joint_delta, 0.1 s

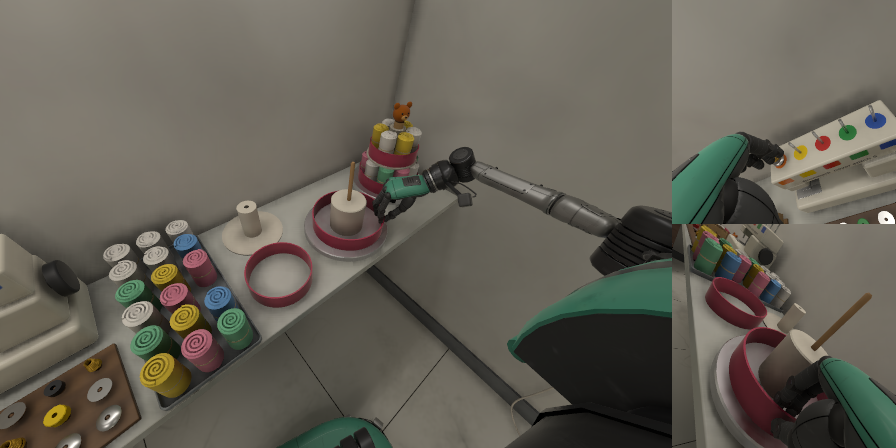R joints 46 68 -49 73 130 -64 -86, 511 -365 52, 11 26 -96, 39 88 28, 0, tips 15 41 123, 24 53 125, 5 53 125, -10 43 56, -22 42 51. L joints 113 105 -71 133 79 -97 54, 353 417 340, 1 0 -100, -86 -51 -1, 96, tips 15 12 123, 21 -106 124, 4 -106 125, -13 -107 122, -28 -104 102. Torso joints 239. Base. Head -24 39. Camera 134 -35 512, 62 -32 -72, -40 -91 5

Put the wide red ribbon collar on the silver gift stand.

R499501500502500501500500t502518493i498492497m500489494r500499500l500500500 B500500500
